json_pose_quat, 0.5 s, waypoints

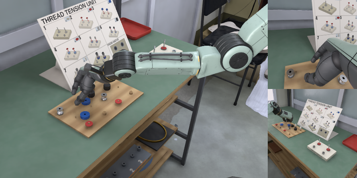R 675 478 54, 26 44 -86, 86 -51 1, 24, tips 20 26 149, 20 86 150, 8 53 90, -13 49 80. Camera 4 1029 721, 48 -64 -59, -77 -63 6
{"arm": {"position": [0.675, 0.478, 0.054], "rotation": [0.129, -0.837, -0.479, -0.231], "gripper": 0.024, "thumb": [0.020, 0.026, 0.149], "index": [0.020, 0.086, 0.150], "middle": [0.008, 0.053, 0.090], "ring": [-0.013, 0.049, 0.080]}}

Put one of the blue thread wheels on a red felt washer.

{"arm": {"position": [0.672, 0.472, 0.058], "gripper": 0.025, "ring": [-0.013, 0.049, 0.079]}}
